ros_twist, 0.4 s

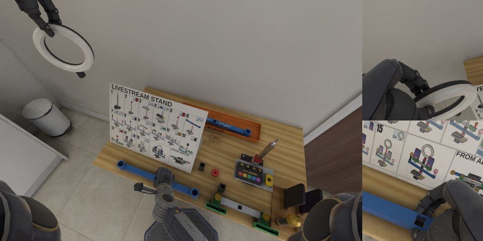R 315 115 24, 15 40 -90, 94 -33 1, 20, tips 15 27 124, 23 62 125, 5 62 124, -9 41 57, -21 40 52. L 577 363 577, 0 0 -100, -100 -1 0, 16, tips 16 -30 125, 24 -61 126, 6 -61 125, -10 -43 56, -22 -42 51. Base. Head 0 55. Camera 105 2 802, 57 0 -82, 0 -100 0

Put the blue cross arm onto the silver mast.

right_twist: {linear: {x: 0.048, y: -0.039, z: 0.171}, angular: {x: -0.01, y: 0.00, z: 0.10}}
right_gripper: {position: 0.006}
right_thumb: {thumb_x: -0.003, thumb_y: -0.004, thumb_z: 0.004}
right_index: {index_x: 0.000, index_y: 0.004, index_z: 0.002}
right_middle: {middle_x: 0.000, middle_y: 0.001, middle_z: 0.003}
right_ring: {ring_x: -0.001, ring_y: 0.004, ring_z: -0.003}
right_little: {little_x: -0.001, little_y: 0.003, little_z: -0.002}
left_twist: {linear: {x: -0.001, y: 0.000, z: 0.000}, angular: {x: 0.00, y: 0.00, z: 0.00}}
left_gripper: {position: 0.001}
left_thumb: {thumb_x: 0.000, thumb_y: 0.000, thumb_z: 0.000}
left_index: {index_x: 0.000, index_y: 0.000, index_z: 0.000}
left_middle: {middle_x: 0.000, middle_y: 0.000, middle_z: 0.000}
left_ring: {ring_x: 0.000, ring_y: 0.000, ring_z: 0.000}
left_little: {little_x: 0.000, little_y: 0.000, little_z: 0.000}
cmd_vel: {linear: {x: 0.000, y: 0.000}, angular: {z: 0.000}}
head: {pan: 0.00, tilt: 0.00}
